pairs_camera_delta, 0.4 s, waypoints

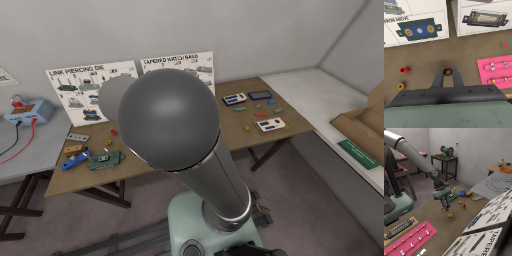R -262 -37 639, -9 11 99, 98 -16 11, 20. Base. Camera 585, 0 -62 -79

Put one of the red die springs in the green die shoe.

position x=-55 y=+47 z=-78 rotation rx=-2.0 ry=-16.4 rz=-20.3 grip=-20 | base forward=+0 left=+0 turn_left=+0.0
